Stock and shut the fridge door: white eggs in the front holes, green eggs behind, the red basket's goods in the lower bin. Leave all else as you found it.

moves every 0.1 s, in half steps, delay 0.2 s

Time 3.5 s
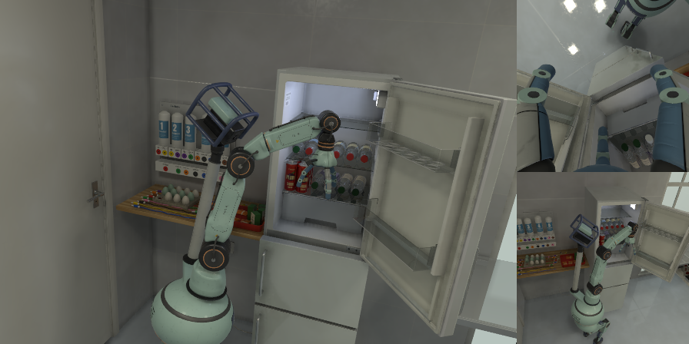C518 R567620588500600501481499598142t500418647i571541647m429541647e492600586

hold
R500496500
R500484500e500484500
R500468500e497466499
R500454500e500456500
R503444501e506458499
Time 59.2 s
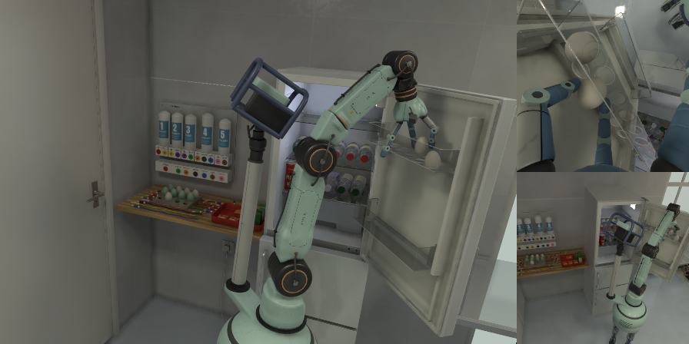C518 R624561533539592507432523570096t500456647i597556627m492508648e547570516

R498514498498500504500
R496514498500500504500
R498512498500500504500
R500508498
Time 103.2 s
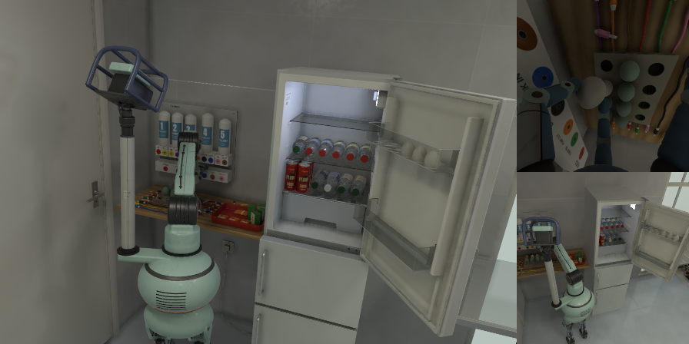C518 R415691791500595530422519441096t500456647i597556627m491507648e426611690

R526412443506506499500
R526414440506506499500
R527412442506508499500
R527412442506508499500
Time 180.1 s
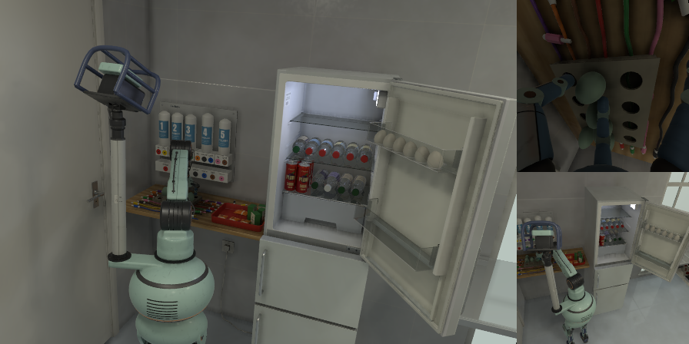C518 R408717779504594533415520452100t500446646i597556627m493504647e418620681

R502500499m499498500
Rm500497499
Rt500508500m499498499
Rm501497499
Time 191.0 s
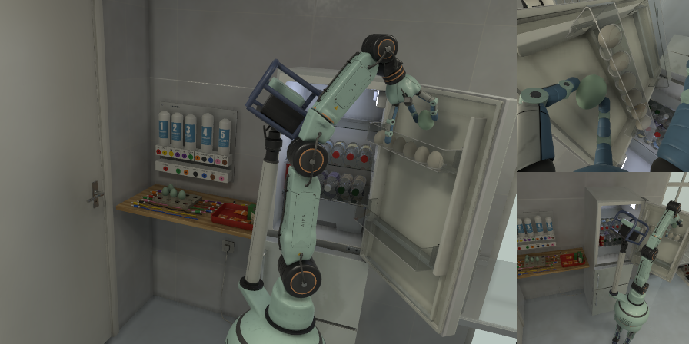C518 R623541527564575516439537570096t500454646i597556627m493507648e541570511

B503493490
B501497496
hold
hold
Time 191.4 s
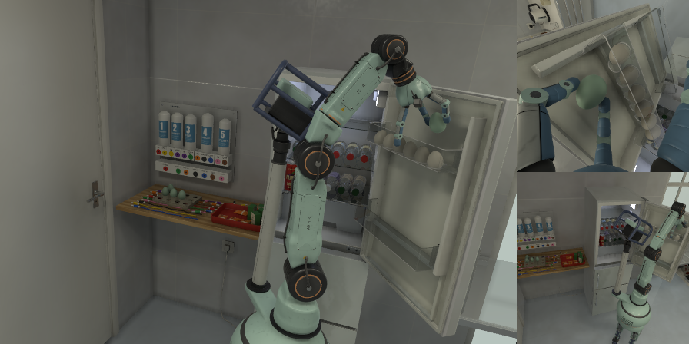C518 R626541522565575514442537572096t500454646i597556627m493507648e544570508

hold
hold
R526508516498500504500
R547516530497498510500
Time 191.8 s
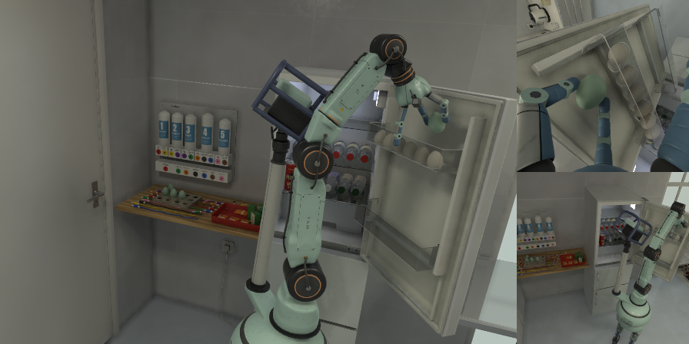C518 R625541522565575514442537572096t500454646i597556627m493507648e544570508

R560524537495498514500
R557532535495498516500
R534542523496498518500
R513548509494498521500
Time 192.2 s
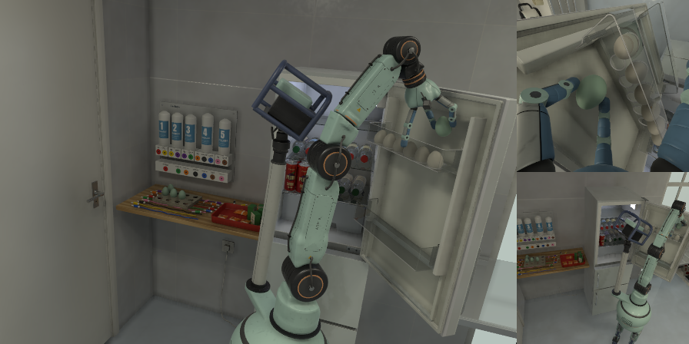C518 R635545528558580512438534571096t500454646i597556627m493507648e555570509

R498544500494500521500
R500540498496500518500
R502536498497500516500
R502530498497500512500
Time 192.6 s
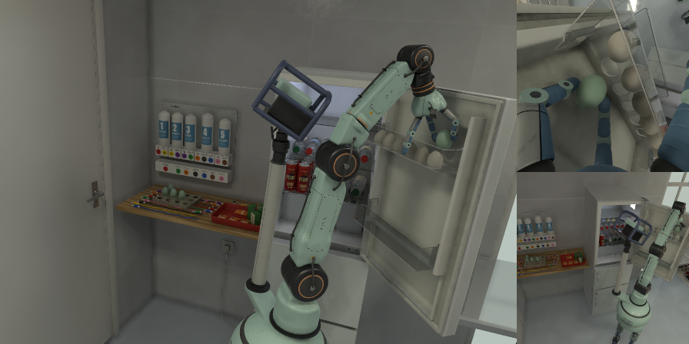C518 R637555530546588509433527569096t500454646i597556627m493507648e562571511

R500526498497500510500
R498522498497500508500
R498520498497500506500
R500518498499500506500
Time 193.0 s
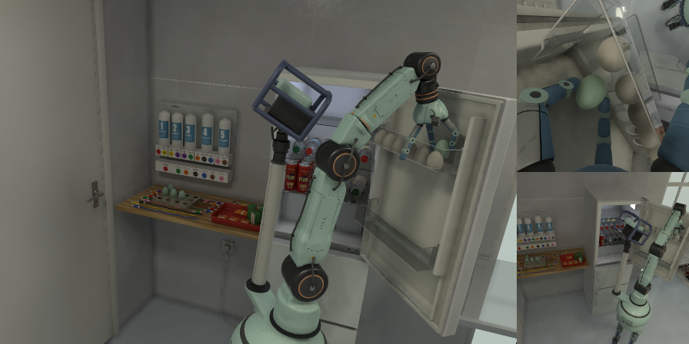C518 R637561530537592507431523569096t500454646i597556627m493507648e561571511

R500516498
R500514498498500504500
hold
hold
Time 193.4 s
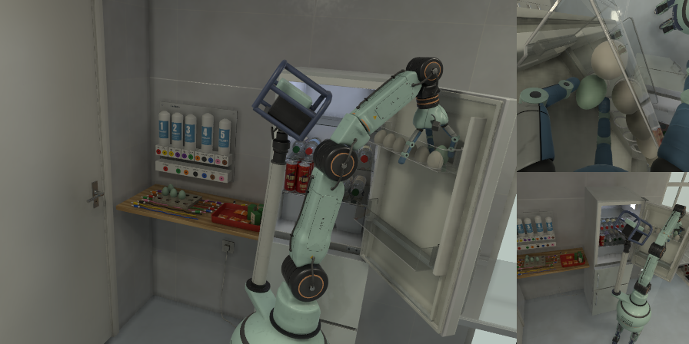C518 R637565529534594506430521568096t500454646i597556627m493507648e560571510

hold
Rt500490500m498501500
R500500500t500486500m496502500
Rt500486500
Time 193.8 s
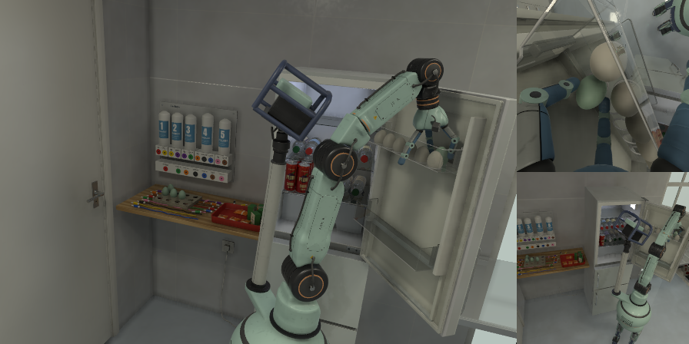C518 R637566529533594506430520568096t500454646i597556627m493507648e560571510

Rt500494500m497502500
Rt500503500m499500500
Rt500505500m500498499
Rm500498499
Rt500502500
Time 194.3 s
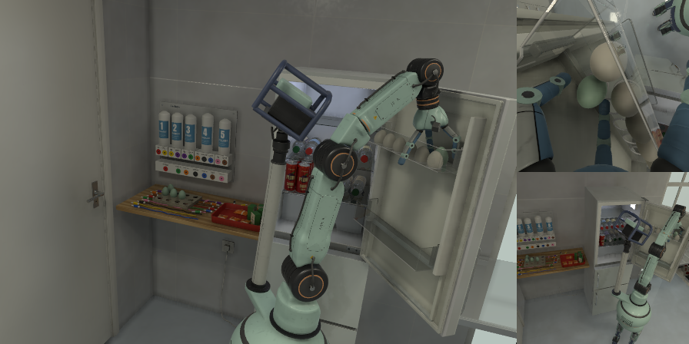C518 R637566529533594506430520568106t500443647i597556627m489509648e560571510

Rt500502500
hold
hold
R498488500502500496500t500499500
R498474502503500492500t500499500
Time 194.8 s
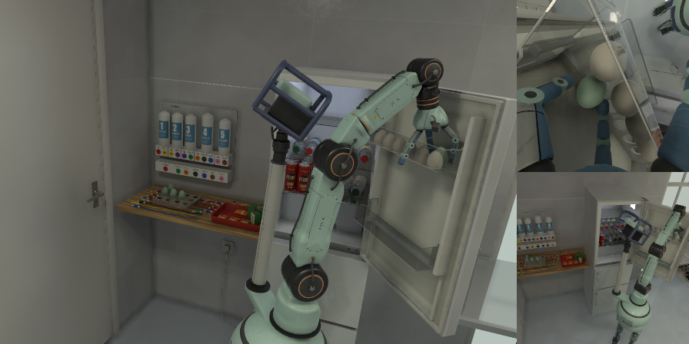C518 R637566529533594506430520568103t500446647i597556627m489508647e560571510

R498460502505500486500
R500448504506500479500
R498436504508500473500
R494426501507500469500
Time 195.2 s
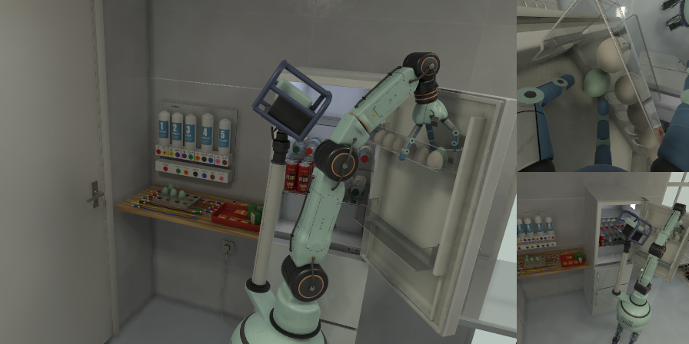C518 R637559530540591508431524569104t500446647i597556627m489507647e560571511

R471430491507500471500
R452442482508500473500
R444458479506500479500
R450472482503500488500
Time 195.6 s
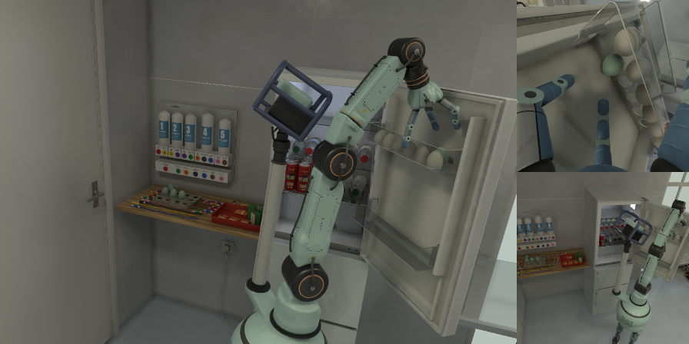C518 R634544529558580513438534570104t500446647i597556627m489507647e559570510

R475488492
R496498498
R502502500500500500500
hold
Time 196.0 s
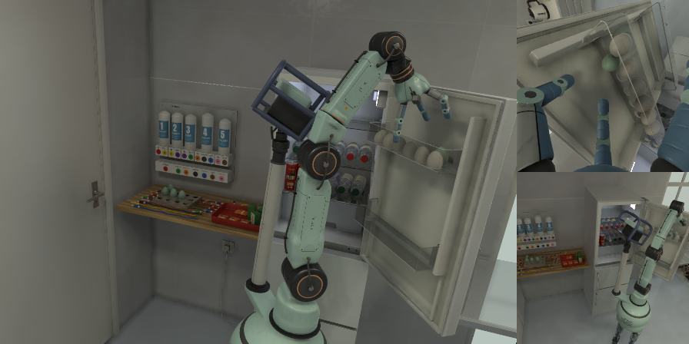C518 R626539526565575515440537571104t500446647i597556627m489507647e548570508

hold
hold
hold
R502500500m504497499
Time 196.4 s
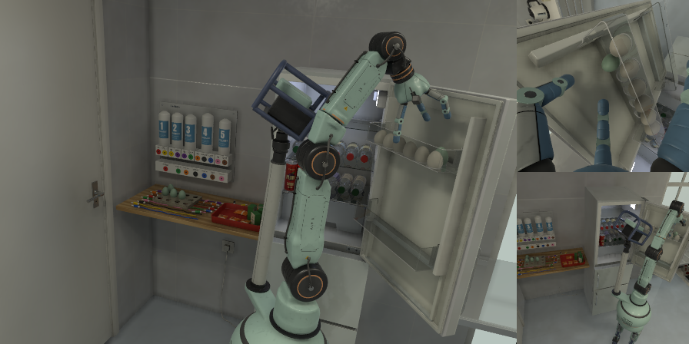C518 R626539526565575515441537571104t500446647i597556627m489507647e547570508

hold
Rm504497500
hold
Rm501499500
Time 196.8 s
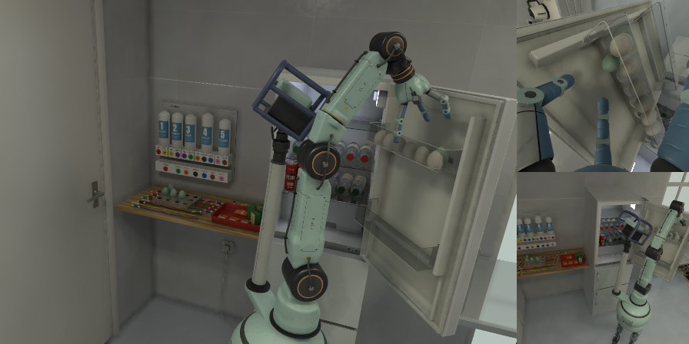C518 R626539526565575515441537571101t500446647i597556627m492505646e547570508

hold
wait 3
B500501502
B499504508
B498507517
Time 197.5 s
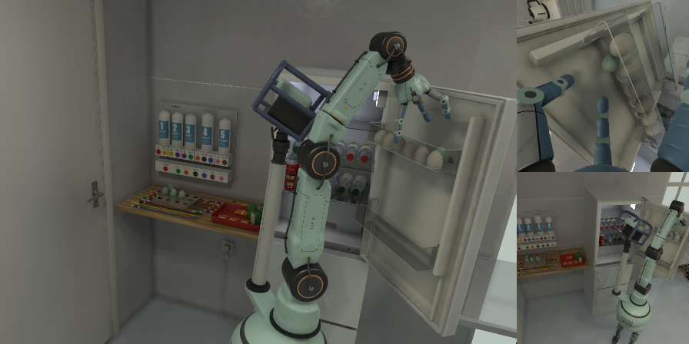C518 R626539526565575515441537571100t500445647i597556627m493504646e547570508

B496511526
B495515535
B494518543
B493521551
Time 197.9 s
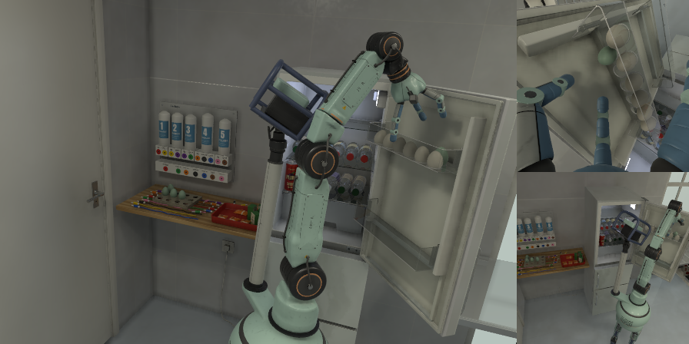C518 R624539532564575518437537568100t500445647i597556627m493504646e545570510

B492524558
B491527564
B490529569
B489531574
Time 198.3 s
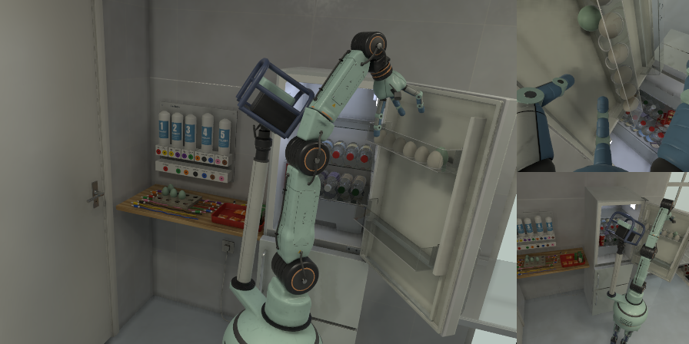C518 R613539549561575527428537558100t500445647i597556627m493504646e539570516

B488532577
B487533580
B487533581
B487534582
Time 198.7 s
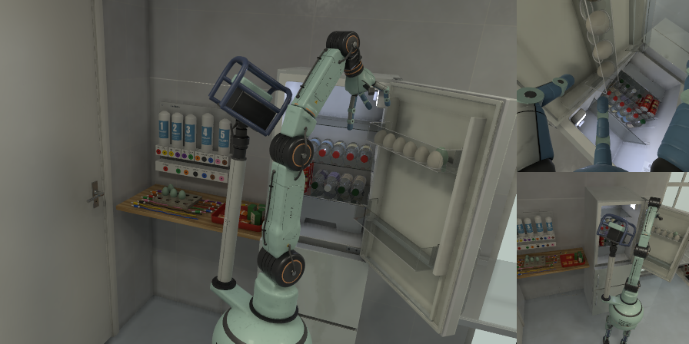C518 R593539573553575540417537541100t500445647i597556627m493504646e528570524

B488534582
B488533581
B488531577
B489530574
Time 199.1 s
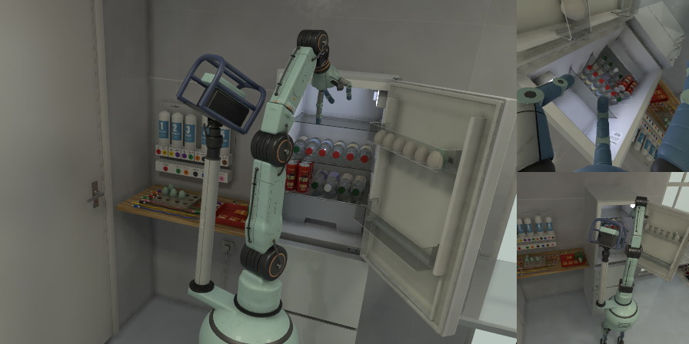C518 R565539593542575552409537519100t500445647i597556627m493504647e514570530

B490529571
B491527565
B491525558
B492522552
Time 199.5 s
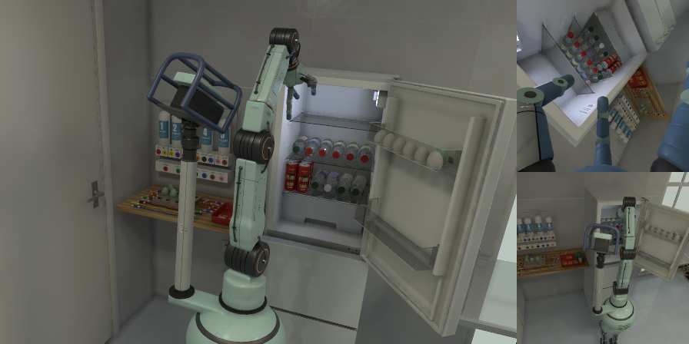C518 R536539604529575560407538499100t500445647i597556627m493504647e500570532

B494518544
B495515536
B497511527
B498508518
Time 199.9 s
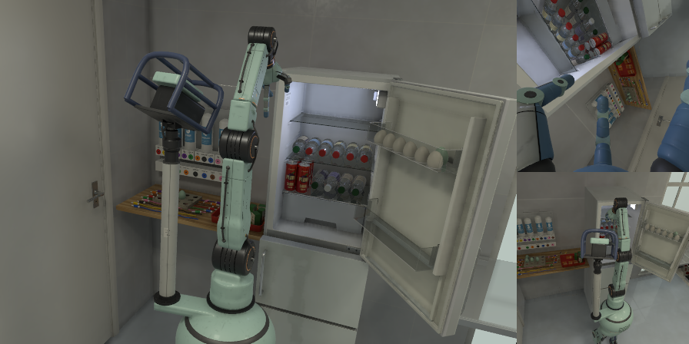C518 R513539608520575564409538484100t500445647i597556627m493504647e490570531

B499504509
B501502503
B507505502
B513510504
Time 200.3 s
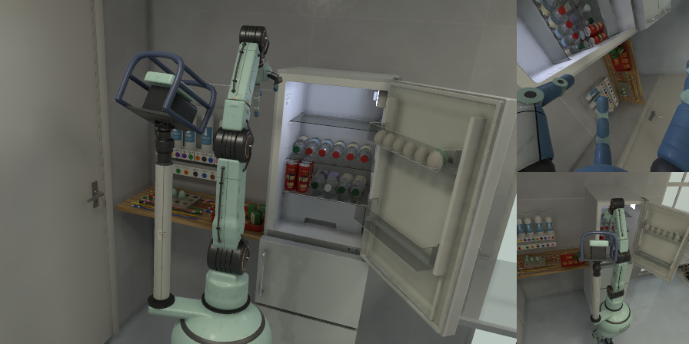C518 R505539609516575565410538479100t500445647i597556627m493504647e487570531

B520516507
B527521509
B532525511
B536528513
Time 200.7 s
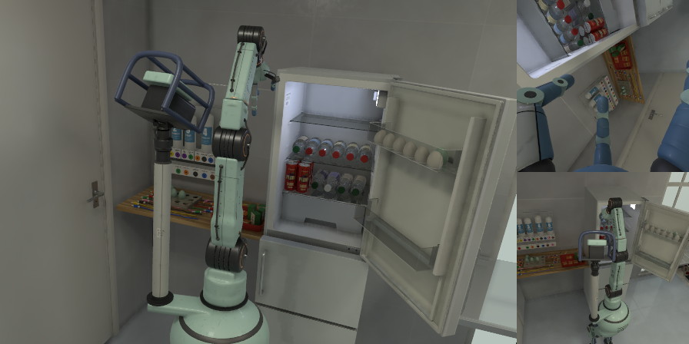C518 R502539614515575565410537477100t500445647i597556627m493504646e483570536

B540532514
B544534515
B546536516
B547537516
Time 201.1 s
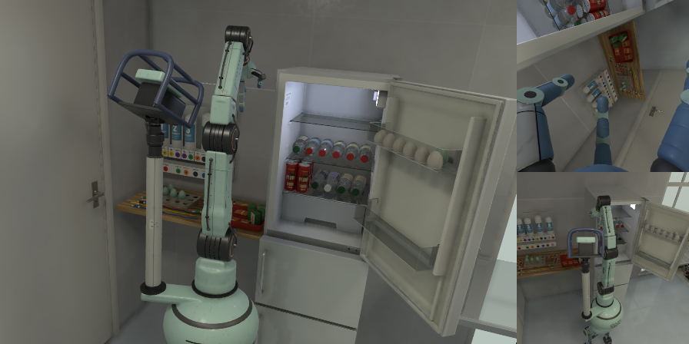C518 R488539632512575565411537474100t500445647i597556627m493504646e473570553

B548538516
B547537516
B546536516
B544535515
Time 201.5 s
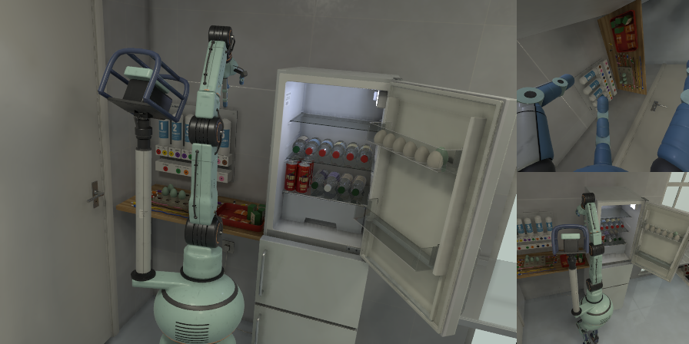C518 R470539654509575566412537470100t500445647i597556627m493504646e458570574

B540532514
B536528513
B532525511
B526520509
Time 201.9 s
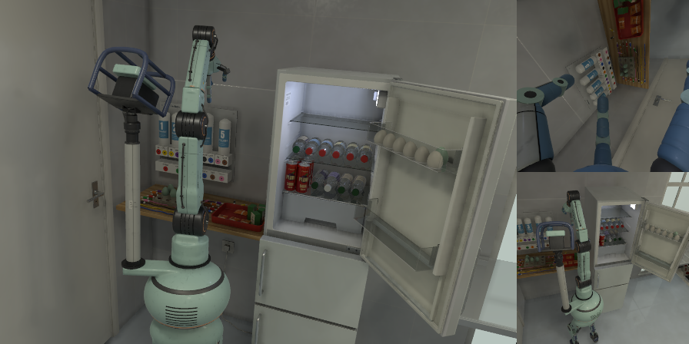C518 R451539674506575566414537466100t500445647i597556627m493504646e444570593

B521516507
B515511505
B508506502
hold
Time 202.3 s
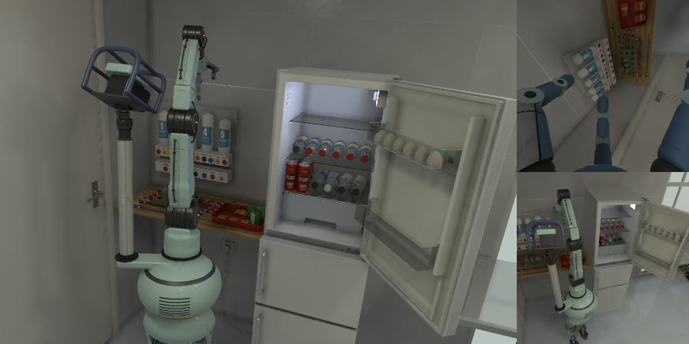C518 R438539686504575566415537463100t500445647i597556627m493504647e433570606

hold
hold
hold
hold
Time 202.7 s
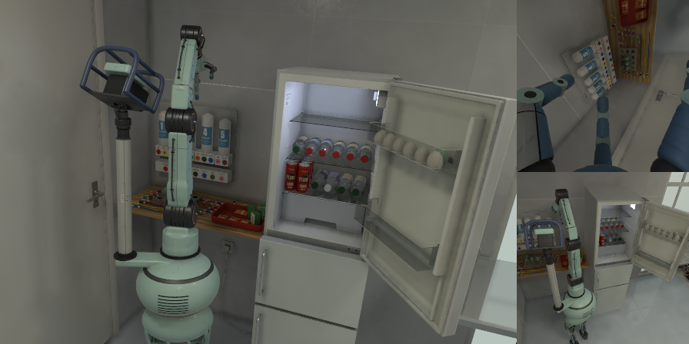C518 R437539687504575566415537463100t500445647i597556627m493504646e432570606

hold
hold
hold
hold
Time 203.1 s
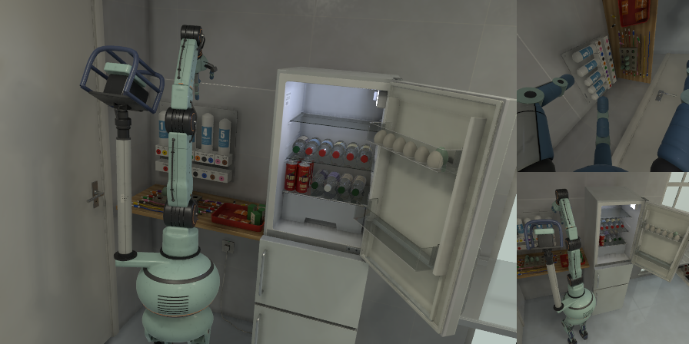C518 R437539687504575566415537463100t500445647i597556627m493504647e432570606

hold
R493524516498500501500
R487552533496500500500
R481572544496500500500
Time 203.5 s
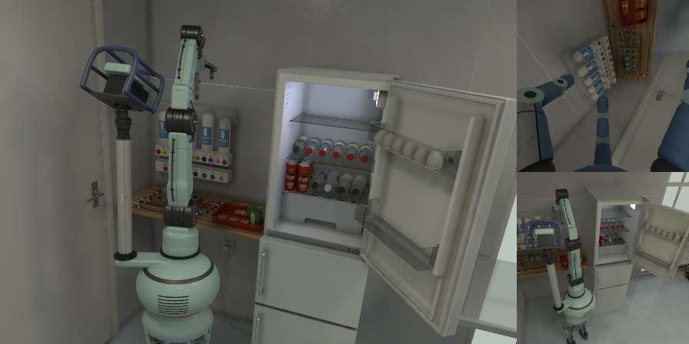C518 R437539687504575566415537463100t500445647i597556627m493504646e432570606

R478582552496500500500
R476588555494500500500
R477590556494498500500
R478592558494498500500
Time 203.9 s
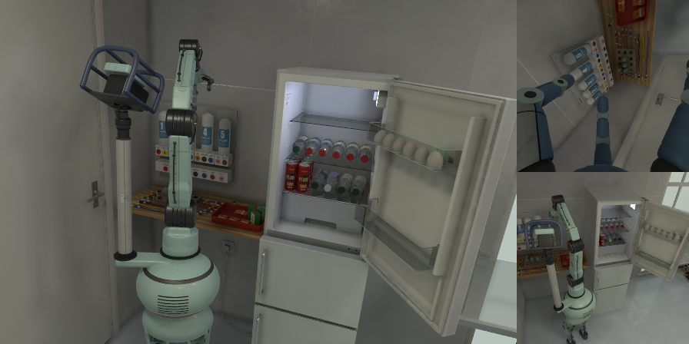C518 R433556697504577563415536462100t500445647i597556627m493504646e434570599

R477590556494500500500
R477590556494500500500
R475590557494500500500
R475590557494500500500
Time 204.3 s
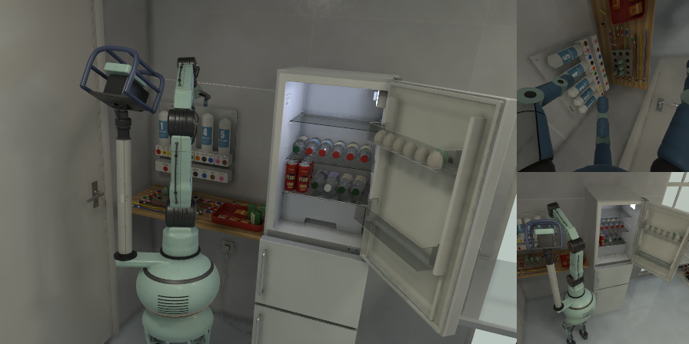C518 R427578711504581559415533459100t500445647i597556627m493504647e435570599

R477590556496498500500
R477592556496498500500
R477590556494500500500
R476592559494500500500
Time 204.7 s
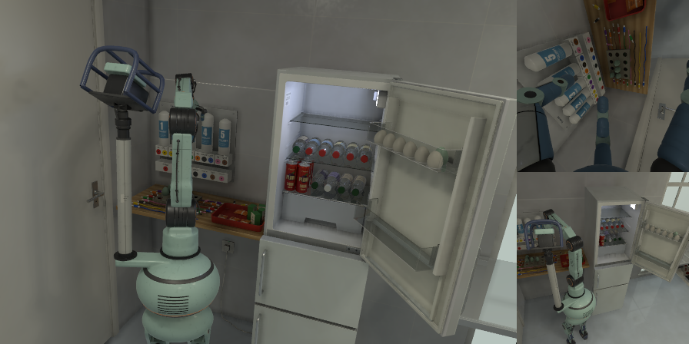C518 R422598723504583555415532458100t500445647i597556627m493504647e434570607

R476590559494500500500
R477590556494500500500
R477592556494500500500
R477590556496500500500
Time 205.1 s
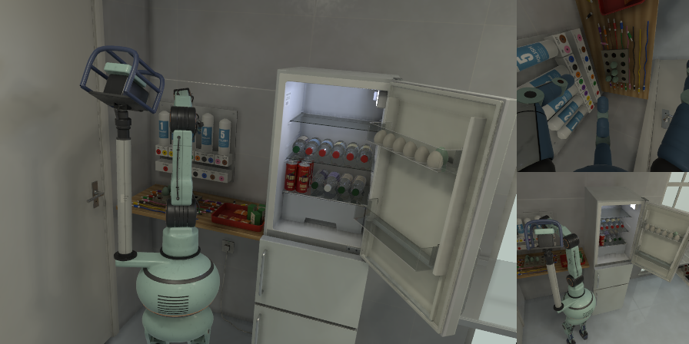C518 R417615734504586551415530456100t500445647i597556627m493504647e433570616

R475590557496500500500
R477590556494498502500
R477592556494498502500
R477590556496500500500
